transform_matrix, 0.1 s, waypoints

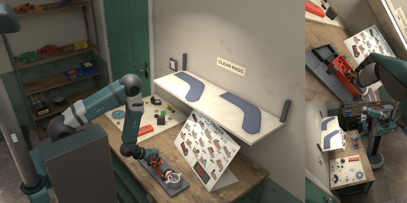R -13 -422 71, -20 -22 -96, 2 -98 22, 1, tips 16 36 125, 16 58 125, 7 45 63. Base. Camera -862 166 1139, 70 -47 -54, -57 -82 -2
matrix: 0.980 0.022 -0.196 -0.013 -0.021 -0.976 -0.216 -0.422 -0.196 0.216 -0.957 0.071; gripper: 0.001; thumb: 0.016 0.036 0.125; index: 0.016 0.058 0.125; middle: 0.007 0.045 0.063
base: 0.000 0.000 0.000

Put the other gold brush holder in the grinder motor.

matrix: 0.979 0.032 -0.200 -0.016 -0.007 -0.981 -0.192 -0.423 -0.203 0.189 -0.961 0.069; thumb: 0.017 0.043 0.122; index: 0.017 0.050 0.123
base: 0.000 0.000 -0.001
